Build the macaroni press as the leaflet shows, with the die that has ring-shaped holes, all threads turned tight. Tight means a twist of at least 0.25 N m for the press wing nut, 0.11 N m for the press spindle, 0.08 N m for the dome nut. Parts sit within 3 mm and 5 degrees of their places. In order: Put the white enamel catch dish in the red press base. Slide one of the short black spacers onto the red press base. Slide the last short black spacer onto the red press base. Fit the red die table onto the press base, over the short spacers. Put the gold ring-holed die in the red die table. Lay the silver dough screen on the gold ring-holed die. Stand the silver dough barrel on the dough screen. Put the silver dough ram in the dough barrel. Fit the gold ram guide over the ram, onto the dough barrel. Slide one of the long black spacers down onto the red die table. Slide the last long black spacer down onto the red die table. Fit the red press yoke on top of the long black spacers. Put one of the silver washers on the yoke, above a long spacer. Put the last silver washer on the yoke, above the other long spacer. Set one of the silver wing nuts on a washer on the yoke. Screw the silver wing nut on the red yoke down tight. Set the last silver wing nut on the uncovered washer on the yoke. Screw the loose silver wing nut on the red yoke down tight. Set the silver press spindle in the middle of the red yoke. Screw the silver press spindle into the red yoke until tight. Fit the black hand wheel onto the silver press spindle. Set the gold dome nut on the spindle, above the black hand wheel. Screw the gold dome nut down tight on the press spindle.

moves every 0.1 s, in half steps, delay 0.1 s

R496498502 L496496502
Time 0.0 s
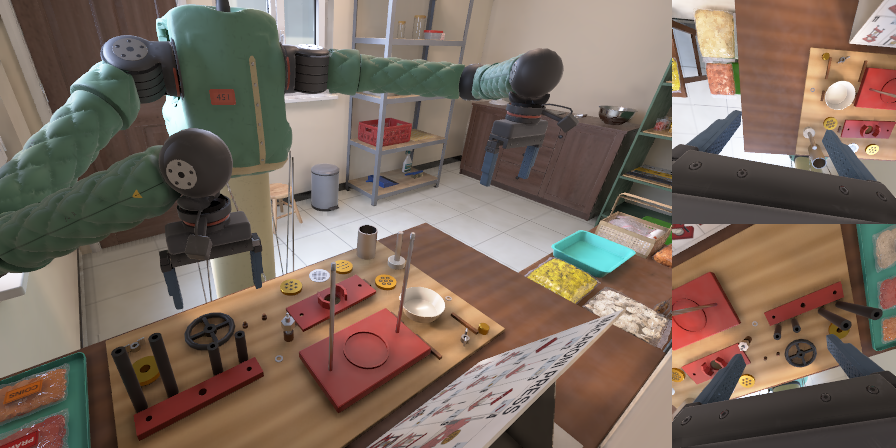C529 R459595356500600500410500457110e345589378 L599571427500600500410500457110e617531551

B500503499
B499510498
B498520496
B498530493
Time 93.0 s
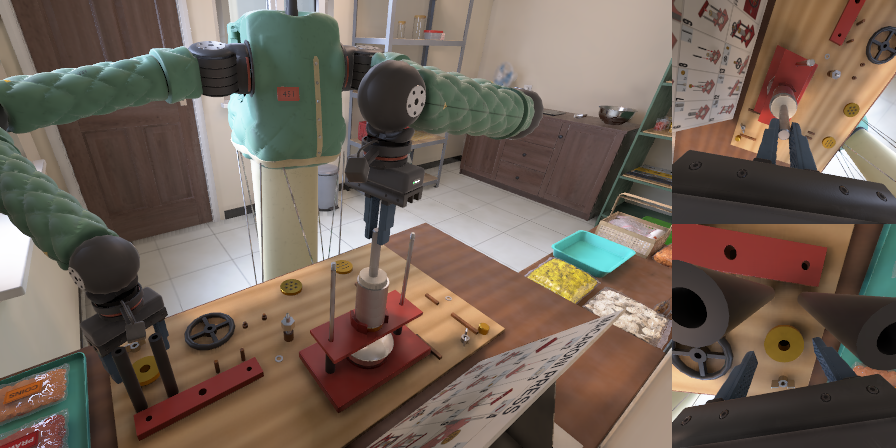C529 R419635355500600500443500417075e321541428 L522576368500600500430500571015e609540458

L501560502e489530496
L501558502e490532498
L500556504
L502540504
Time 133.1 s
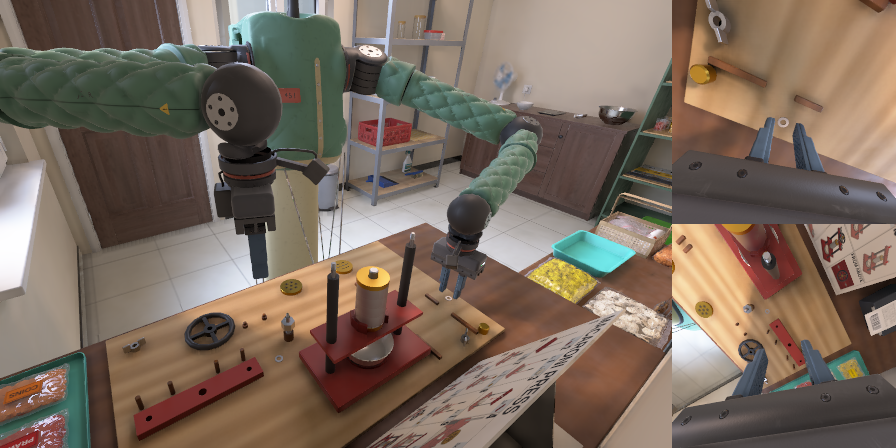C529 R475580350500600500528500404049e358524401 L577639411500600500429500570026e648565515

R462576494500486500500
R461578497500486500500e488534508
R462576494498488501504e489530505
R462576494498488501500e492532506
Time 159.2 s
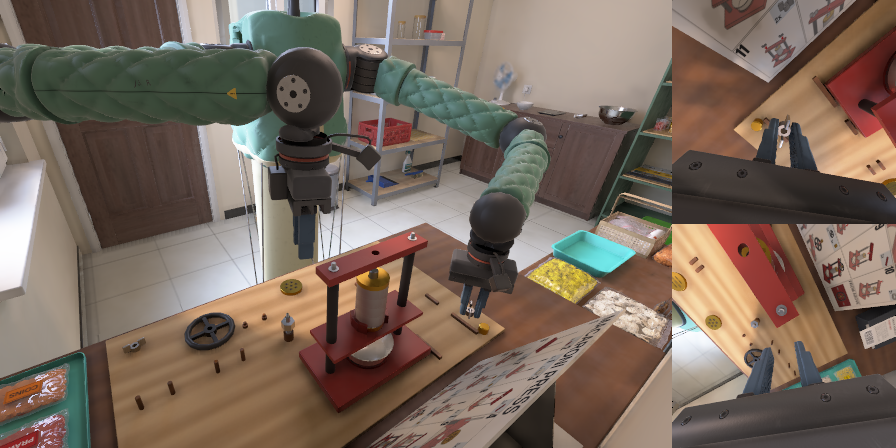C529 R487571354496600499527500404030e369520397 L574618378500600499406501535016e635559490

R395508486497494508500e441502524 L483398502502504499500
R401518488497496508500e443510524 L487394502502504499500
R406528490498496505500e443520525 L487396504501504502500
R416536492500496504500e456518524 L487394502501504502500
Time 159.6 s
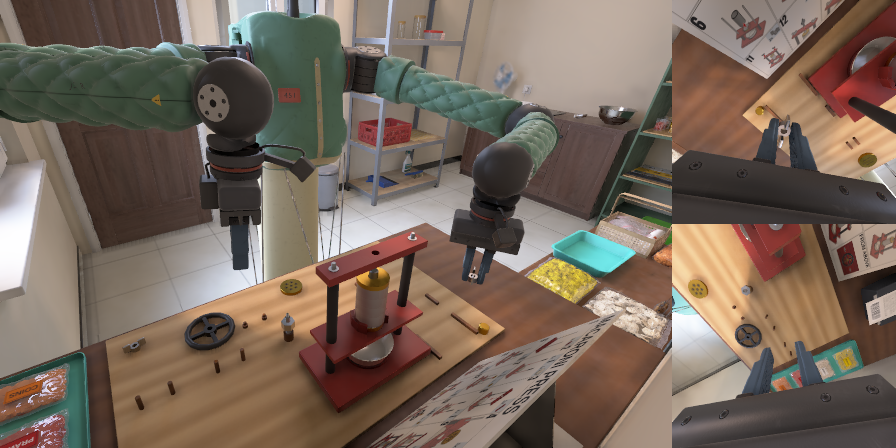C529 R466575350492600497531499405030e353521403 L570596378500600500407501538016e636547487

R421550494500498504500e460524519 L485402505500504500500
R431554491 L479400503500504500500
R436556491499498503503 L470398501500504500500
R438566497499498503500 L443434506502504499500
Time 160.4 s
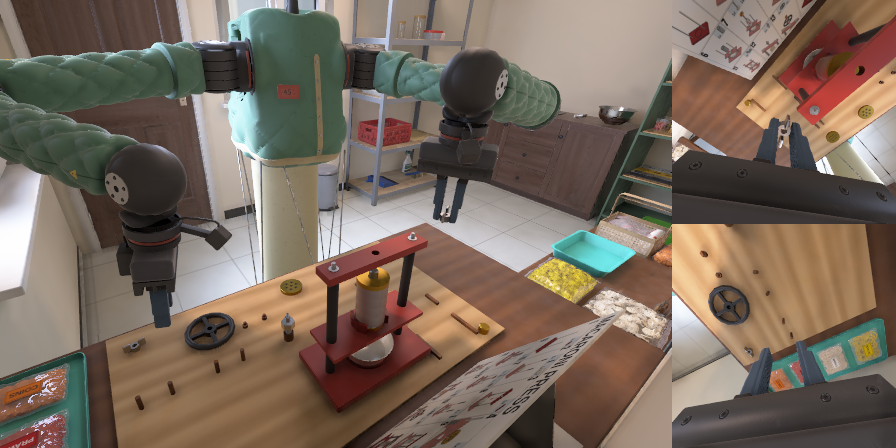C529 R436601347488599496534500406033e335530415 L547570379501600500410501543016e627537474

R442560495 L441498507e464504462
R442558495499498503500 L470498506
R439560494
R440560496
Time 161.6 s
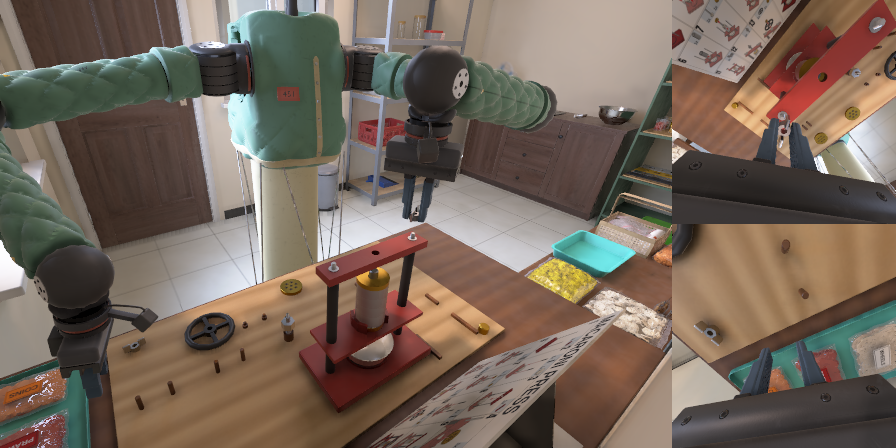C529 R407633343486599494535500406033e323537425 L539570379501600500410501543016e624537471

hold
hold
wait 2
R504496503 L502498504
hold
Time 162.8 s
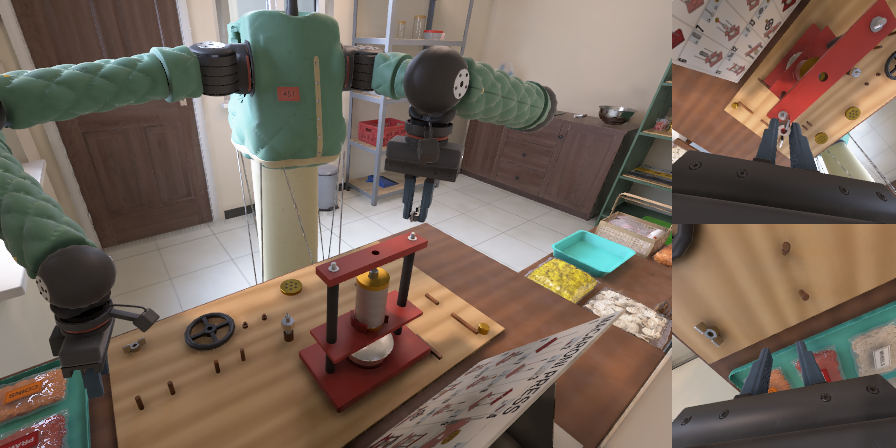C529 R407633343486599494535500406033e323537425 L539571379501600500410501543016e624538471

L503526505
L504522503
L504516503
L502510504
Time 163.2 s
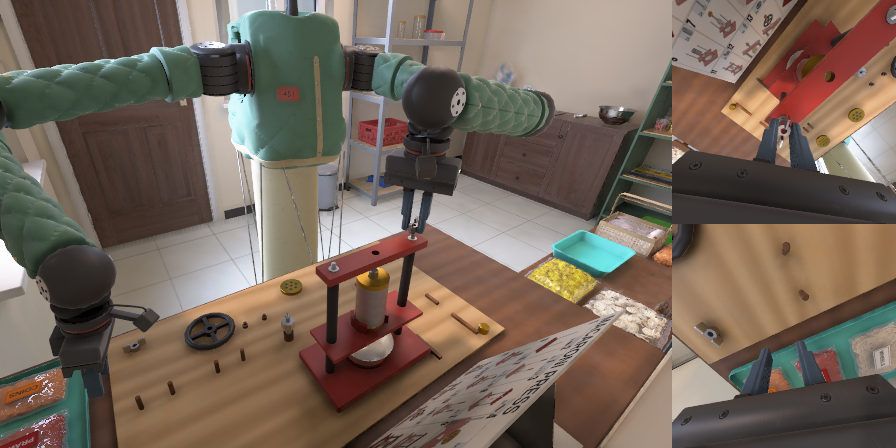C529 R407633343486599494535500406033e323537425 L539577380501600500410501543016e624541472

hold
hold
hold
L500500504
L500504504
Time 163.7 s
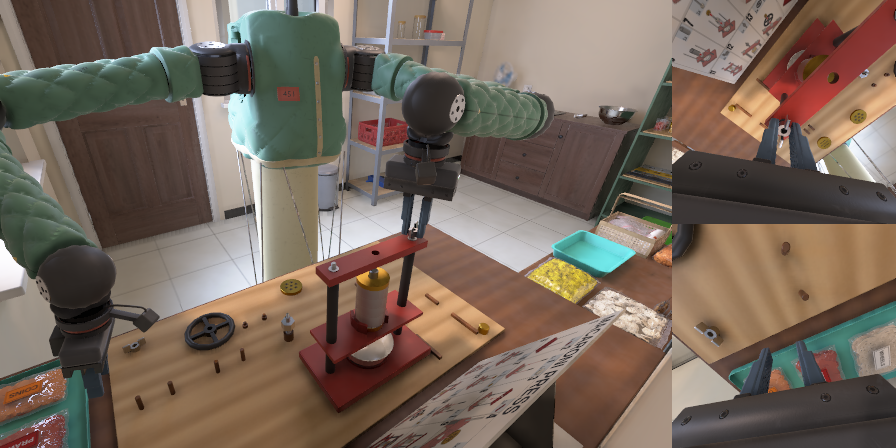C529 R407633343486599494535500406033e323537425 L539579380501600500410501543016e624541472

hold
hold
L500500504501546502500
L500500504501592502500e495494494
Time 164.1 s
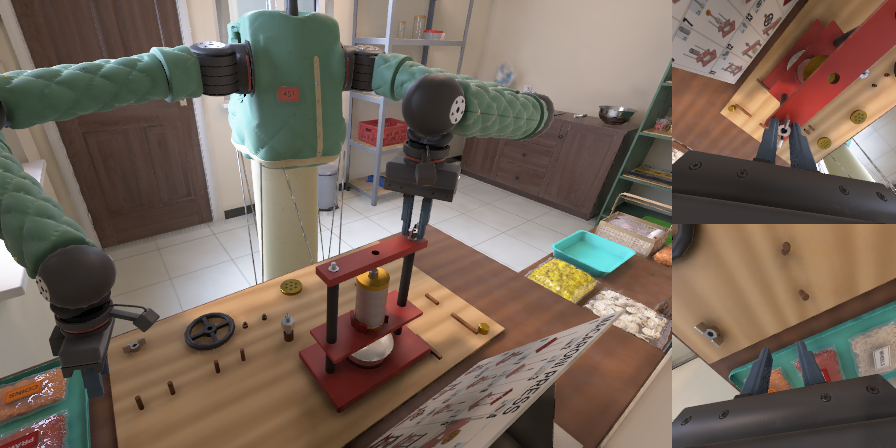C529 R407633343486599494535500406033e323537425 L539579379501600500415501553016e624541472

L500498504501612502500
L500498504500602500510
L500498504500564500500
hold
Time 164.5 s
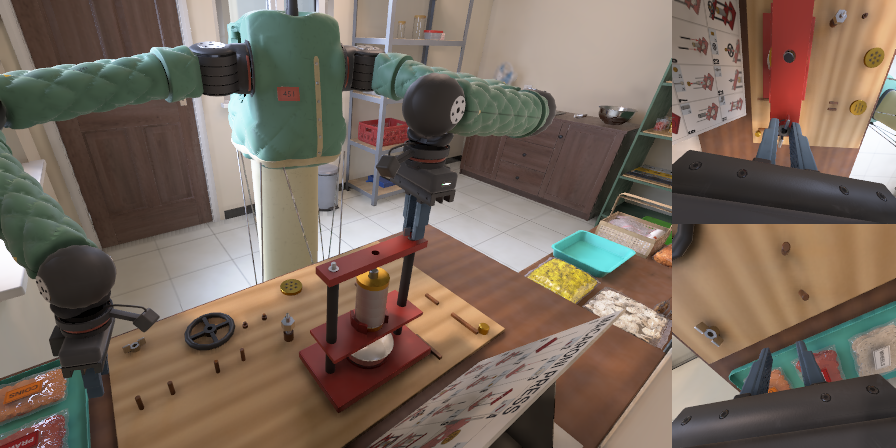C529 R407633343486599494535500406033e323537425 L539579380500600500467500594024e625540472

hold
hold
L501490502
L502486504500500500518
L496482511
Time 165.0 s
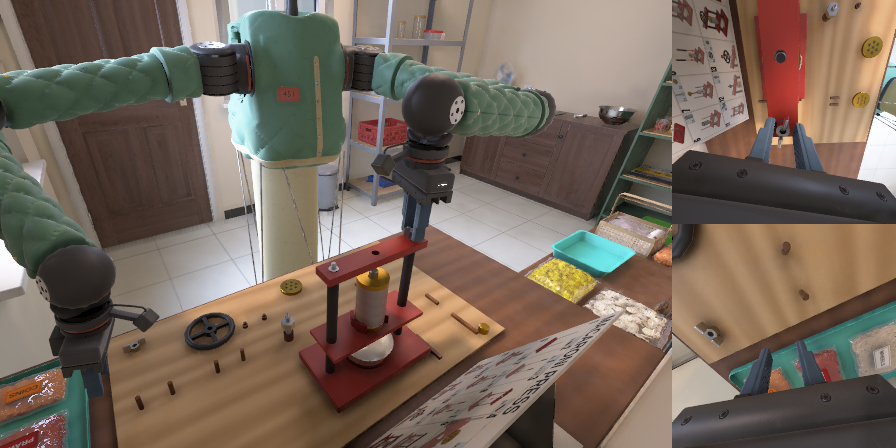C529 R407633343486599494535500406033e323537425 L539578380500600500468500595036e625539472

L488484517
L480490510500494500500
L475496503500488500500
L475498503500486500500
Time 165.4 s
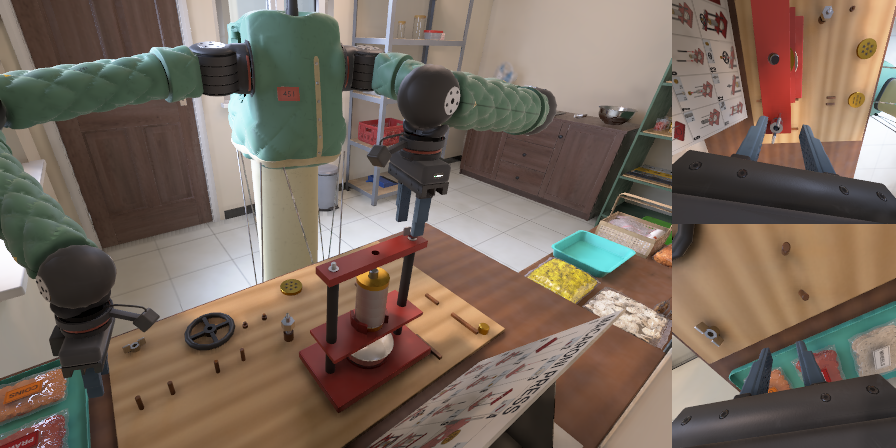C529 R407633343486599494535500406033e323537425 L536576381501600500465500594044e623539470

L478498509500486500500
L481498516500486500500
L486496522500486500500e492502493
L490496525501486502500e496504497
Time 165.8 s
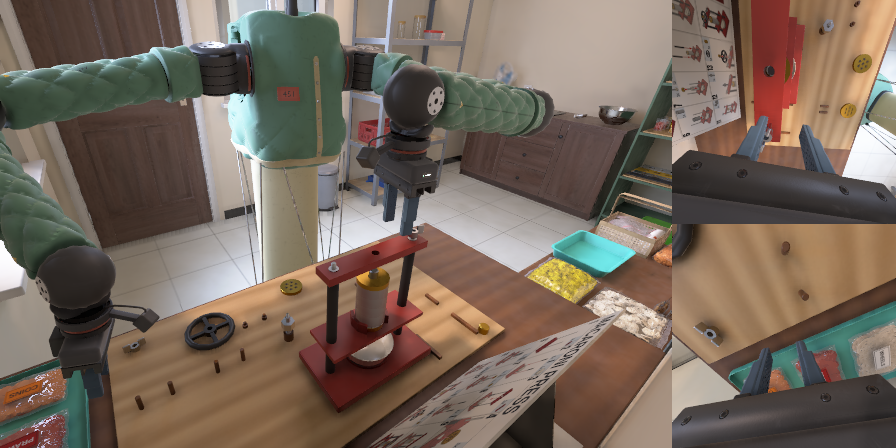C529 R407633343486599494535500406033e323537425 L532576383501600500456500590044e622539469

L493496526501486502500e496506497
L501498524500486500500
L512496521500484500500
L518496518500484500500
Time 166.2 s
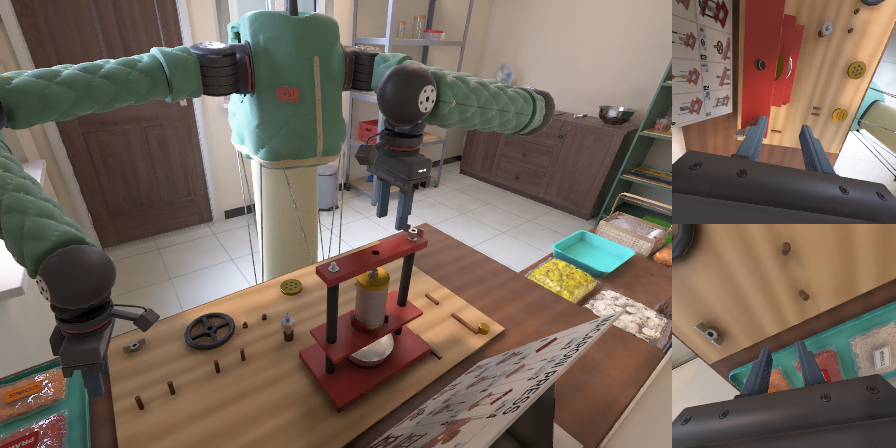C529 R407633343486599494535500406033e323538425 L531576387501600500447500585044e624539471

L519498517500486500500
L521498516500486500500
L522498514500484500500
L521498507500484500500
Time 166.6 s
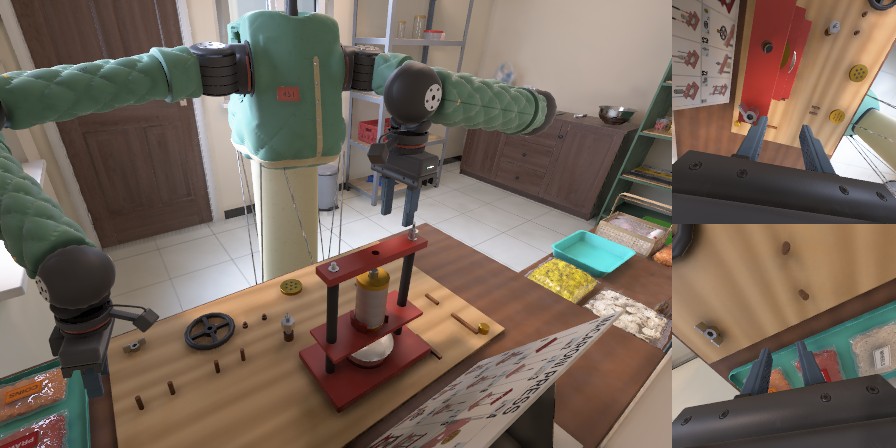C529 R407633343486599494535500406033e323538425 L535576390500600500438500578044e627540475

L520498499500486500500
L520498490500486500500
L517498485500486500500
L515498481500484500500
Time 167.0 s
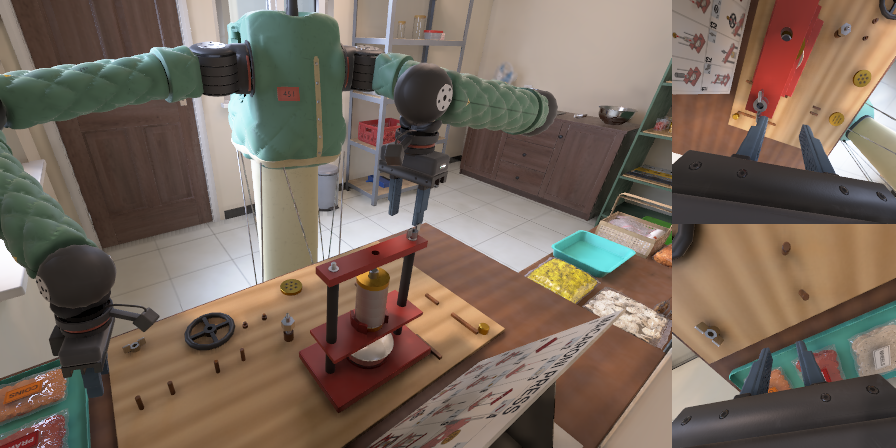C529 R407633343486599494535500406033e323538425 L538576389500600500430500571043e628540476

L512498479500484500500
L503498479500484500500
L493498477500486500500
R499496503 L485496478499486498500
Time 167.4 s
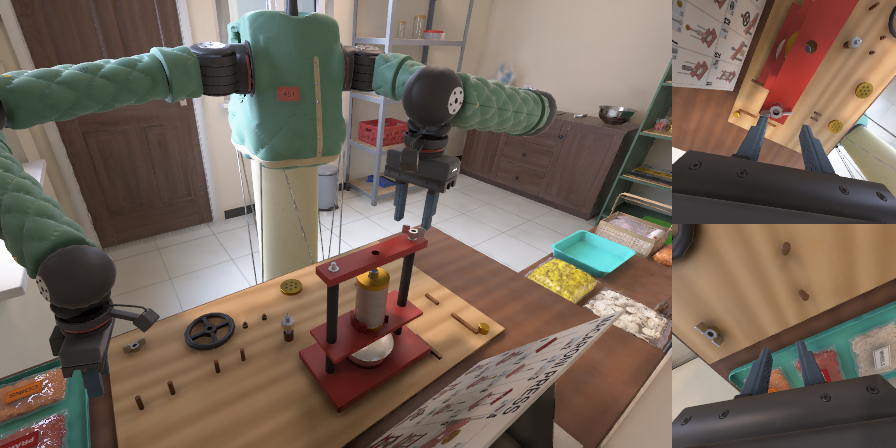C529 R407633343486599494535500406033e323538425 L540576384500600501422499563043e626541473

L482496477499484498500
L482496477498486501500
L483496479498486501500e474496475
L481498489498486501500e475498476
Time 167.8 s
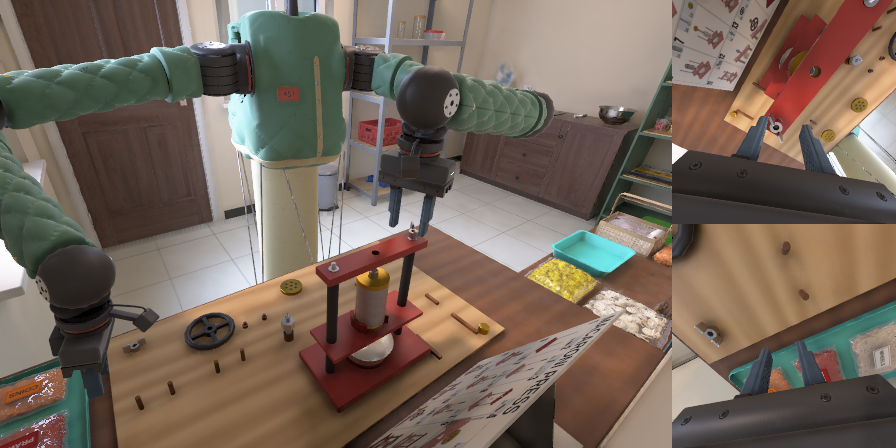C529 R407633343486599494535500406033e323538425 L536576379500600501416500554044e622540469

L478496495500486500500
L475498503500486500500
L476496510500486500500
L477498513498486501500
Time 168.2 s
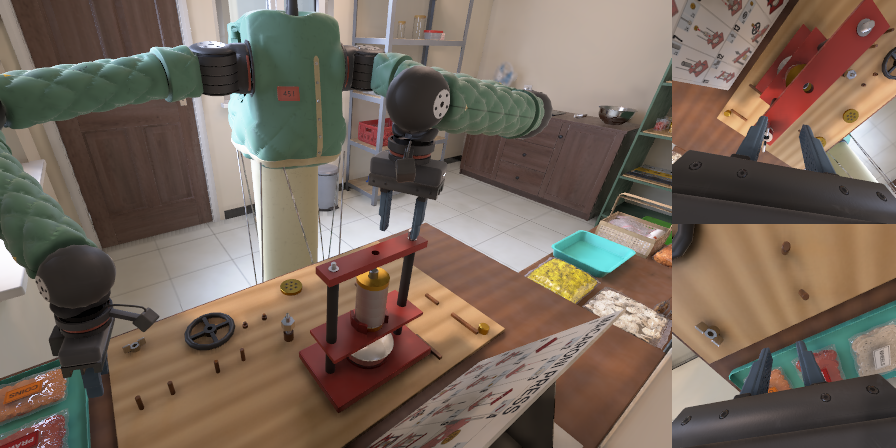C529 R407633343486599494535500406033e323537425 L531577377500600501411500545044e619540466

L481498516498486501500
L490496520500484500500
L499496525500484500500
L506498526501486502500
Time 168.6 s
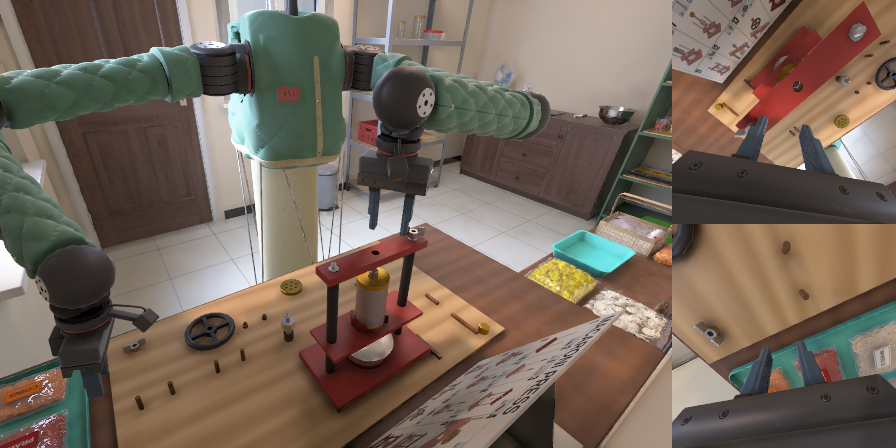C529 R407633343486599494535500406033e323537425 L528576380501600500406500535044e619541467

L508498525501486502500
L508498525500484500500
L510498524500484500500
L513498518500486500500
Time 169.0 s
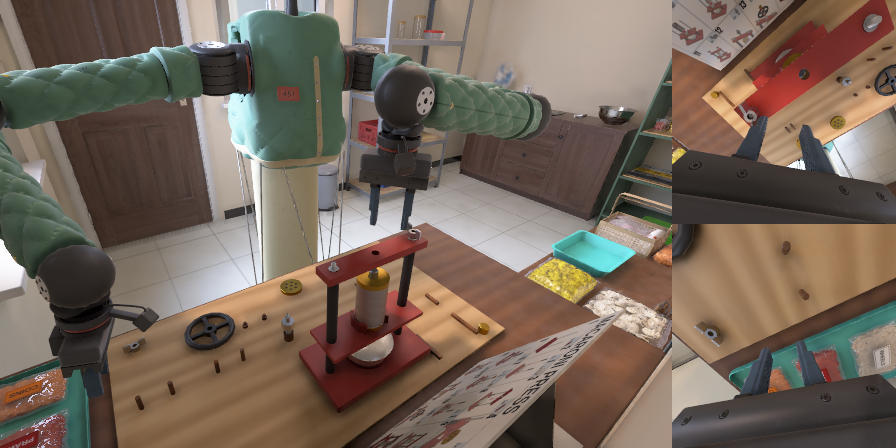C529 R407633343486599494535500406033e323537425 L529577385500600500403500525044e622542470

L519496511500486500500
L524496504500484500500
L526498498500484500500
L525498492500486500500
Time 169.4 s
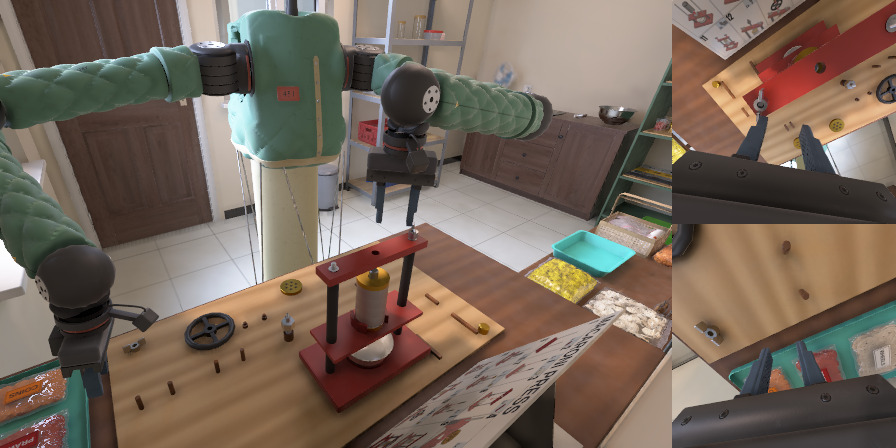C529 R407633343486599494535500406033e323537425 L533577386500600500401500514043e625542472

L523498489500486500500
L518498482500486500500
L511498477500484500500
L504498476500484500500
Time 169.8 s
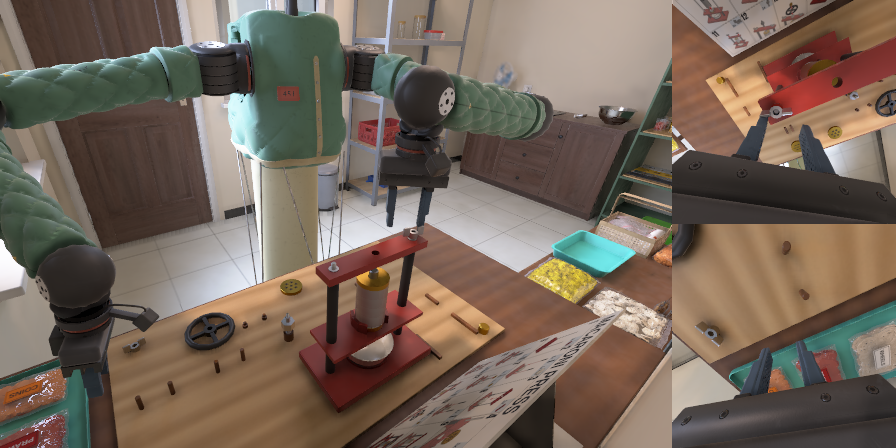C529 R407633343486599494535500406033e323537425 L537577383500600500400500504044e624543472

L502496472499486498500e478494477
L502496472499486498500
L501496475500488500500
L500498487498492501500
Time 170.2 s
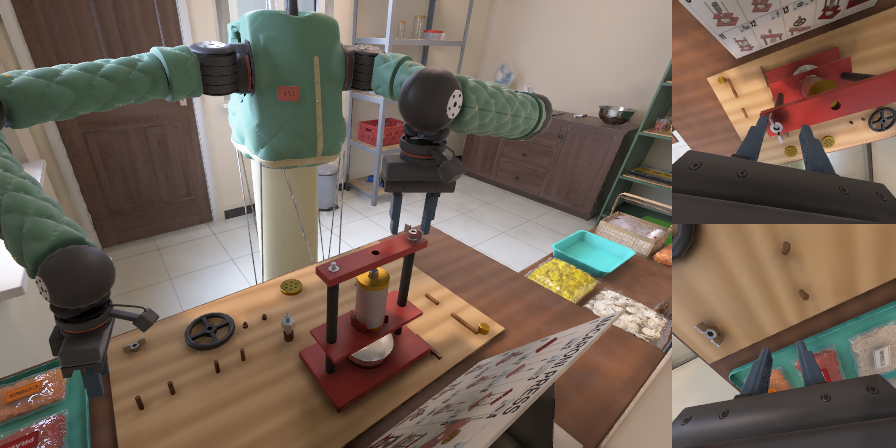C529 R407633343486599494535500406033e323537425 L537577377500600501400500493044e621541469

hold
hold
L500496504500500500500
hold
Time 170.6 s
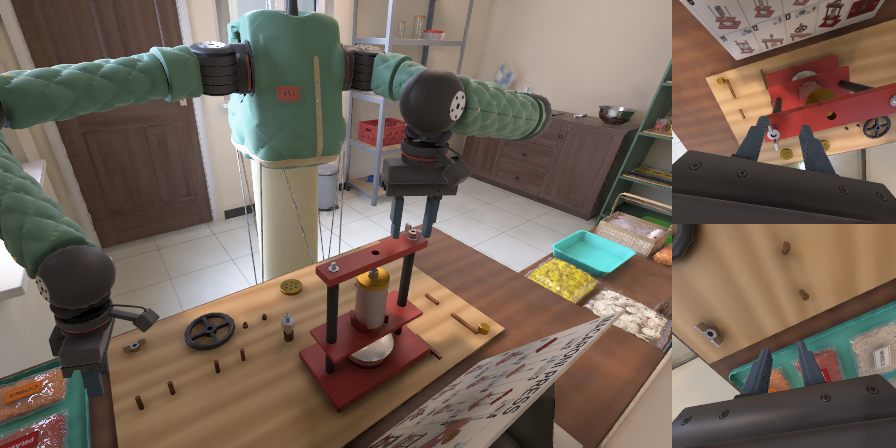C529 R407633343486599494535500406033e323537425 L537577375500600500400500490044e621541469

L497498499500496500500
L491498491500492500500
L482498486500488500500
L479498488500486500500
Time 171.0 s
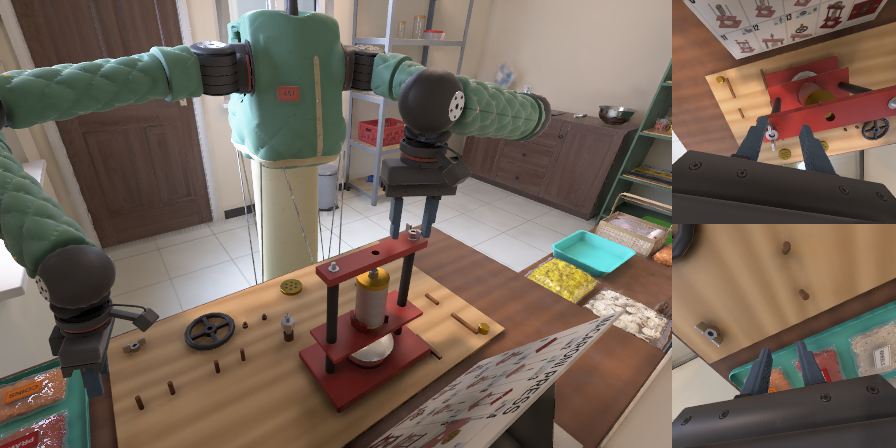C529 R407633343486599494535500406033e323537425 L536577374500600501401500486044e619542466

L478496495498484501500
L476496501498484501500
L479496508500486500500
L485498514500486500500
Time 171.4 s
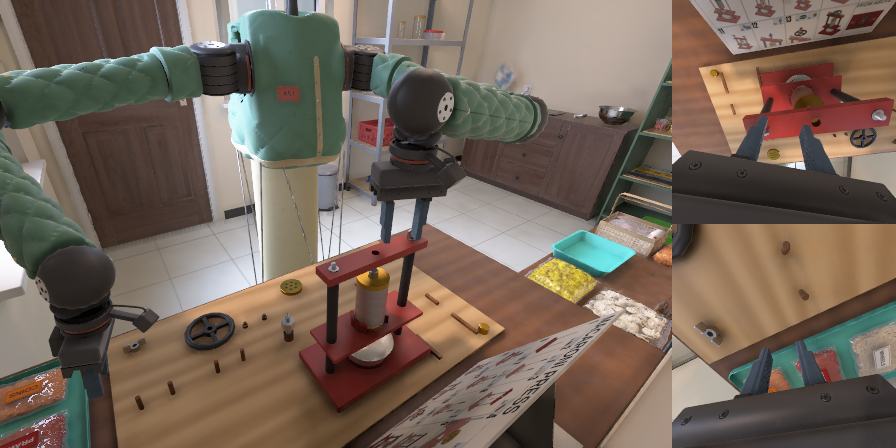C529 R407633343486599494535500406033e323537425 L531577373500600500403500475044e616542464

L490498520498486501500
L493498523498486501500
L494496525501484502500
L493496526501484502500
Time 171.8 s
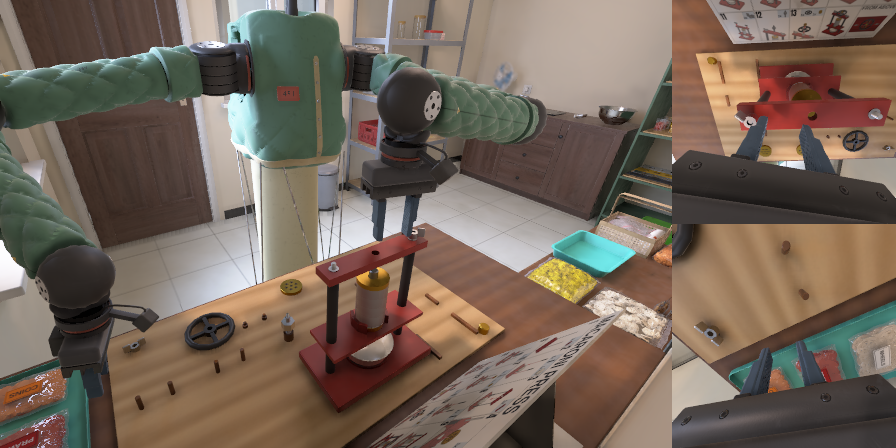C529 R407633343486599494535500406033e323537425 L529577376500600500406500466044e617543465

L498498523500484500500e500502500
L506498522500486500500
L516496519500486500500
L523496515500486500500
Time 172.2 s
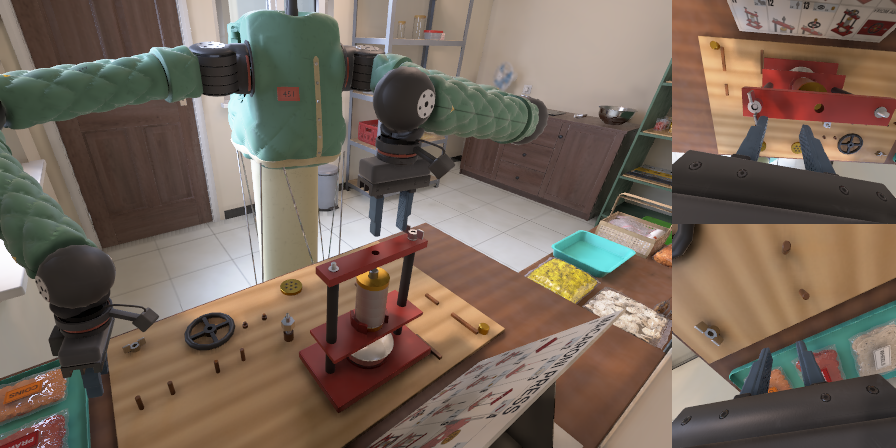C529 R407633343486599494535500406033e323537425 L529577380500600500411500455044e620544467

L526496512500486500500
L527496509500484500500
L525498501500484500500
L524498490500486500500
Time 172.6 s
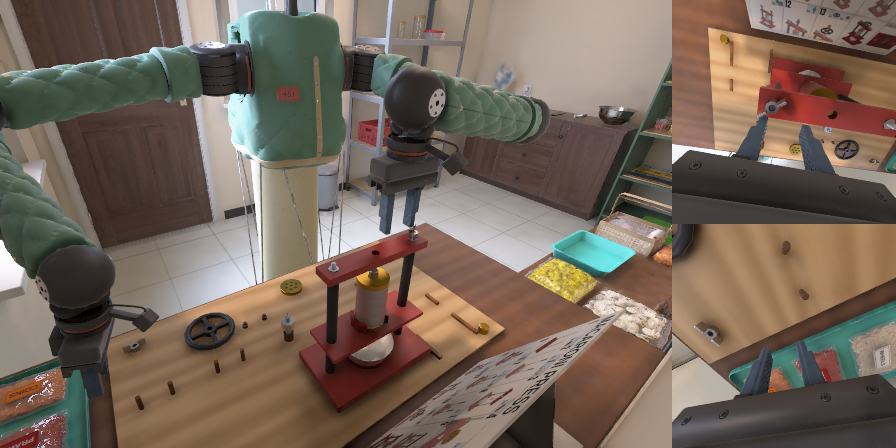C529 R407633343486599494535500406033e323537425 L534577382500600500416500446044e622544470

L521498483500486500500
L520498481500486500500
L521498479500486500500
L521496479500486500500
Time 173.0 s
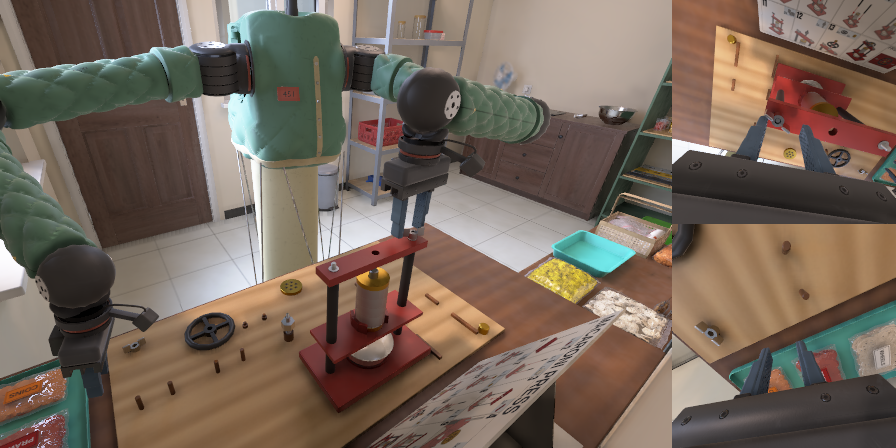C529 R407633343486599494535500406033e323538425 L538577378500600500422500437044e622544470

L516496479499486498500
L506496479499486498500
L497496479500484500500
L489496478498484501500
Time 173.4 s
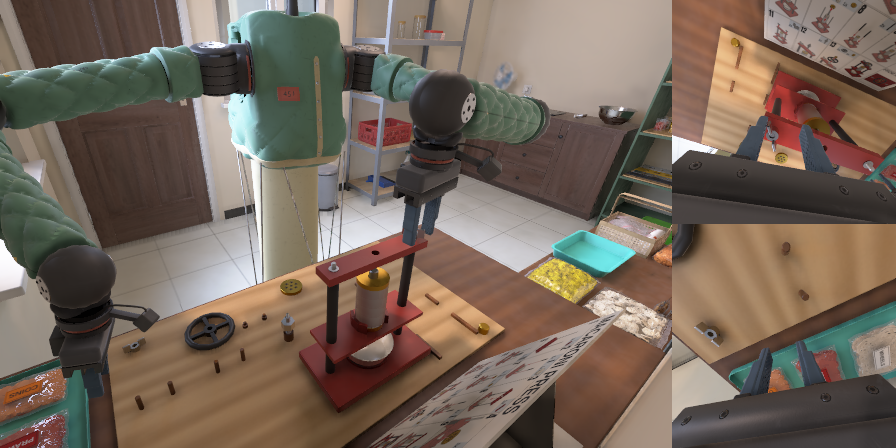C529 R407633343486599494535500406033e323537425 L540577373500600501429500429044e620544468

L487498482498486501500
L482498486500486500500
L482498495500486500500
L481496502498486501500e481500483
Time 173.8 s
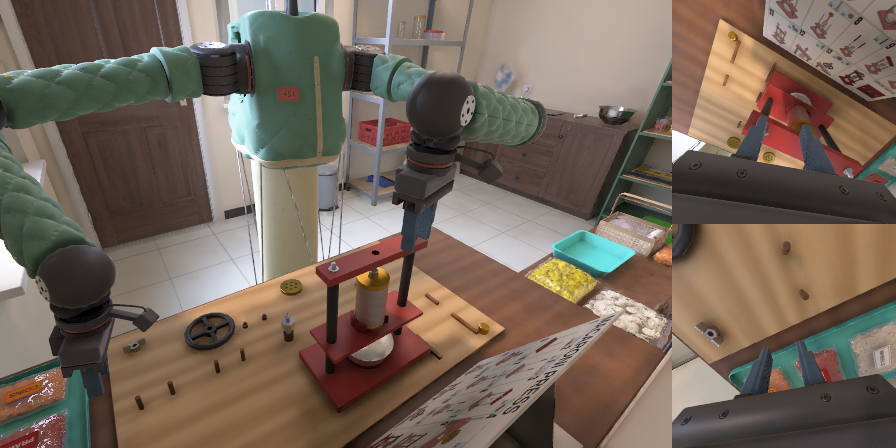C529 R407633343486599494535500406033e323537425 L537577369500600501438500422044e616544465

L481496511498486501500
L481496516500486500500
L479498517500484500500
L479498517500484500500
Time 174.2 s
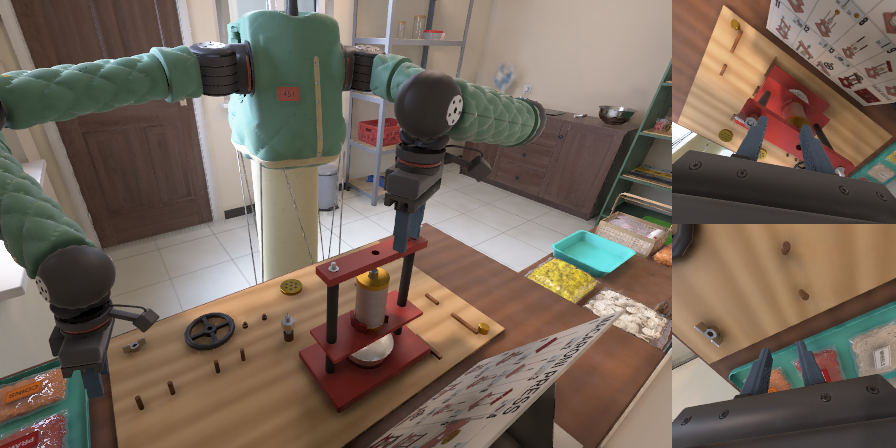C529 R407633343486599494535500406033e323537425 L533577370500600500446500416044e616544464

L486496518500486500500
L497496521500486500500
L503498525500484500500
L510498526501484502500
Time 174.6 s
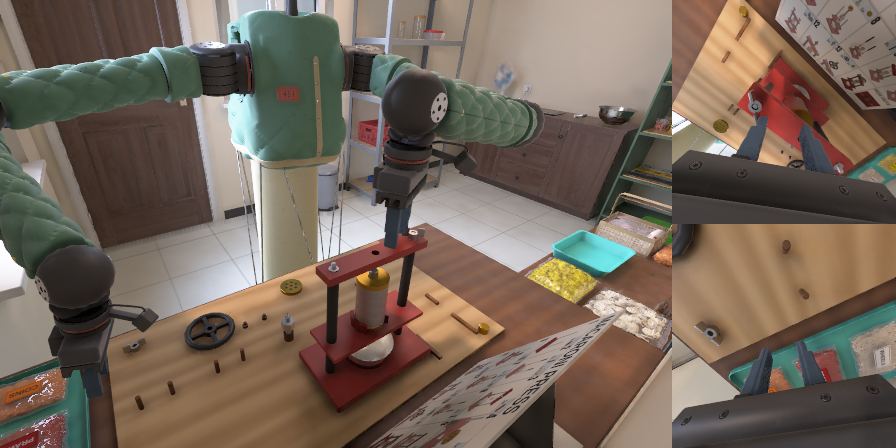C529 R407633343486599494535500406033e323537425 L531577374500600500455500410044e617545465

L514498524501486502500
L518498523500486500500
L521498516500484500500
L526498507500486500500
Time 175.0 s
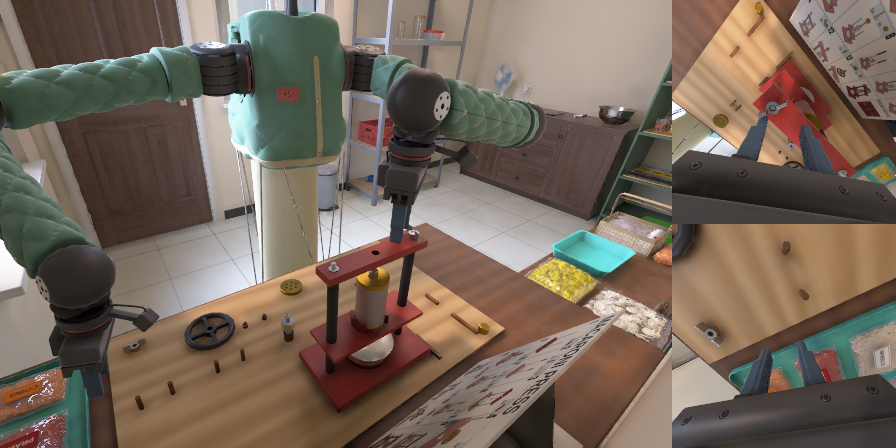C529 R407633343486599494535500406033e323537425 L534577378500600500466500406044e620547469

L529498499500486500500
L531498496500486500500
L531498496500486500500
L531496496500486500500e499496498
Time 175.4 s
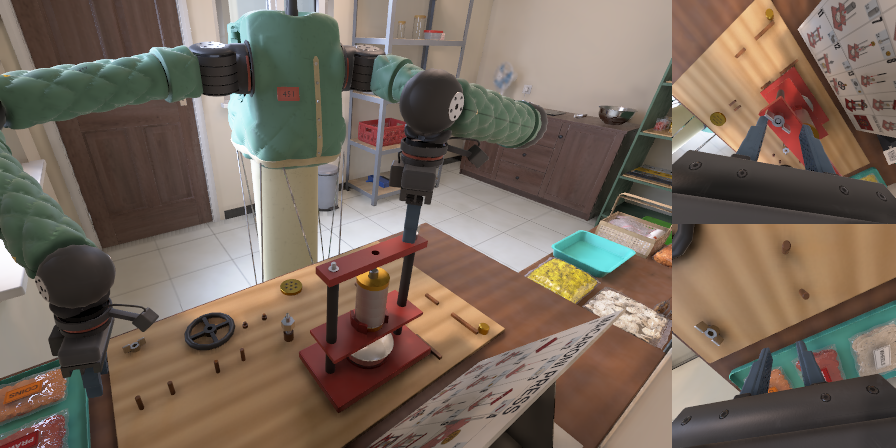C529 R407633343486599494535500406033e323538425 L539577377500600500476500403044e622547471

L527496491500484500500e499494498
L520496486500484500500
L502498499500490500500
L475498526
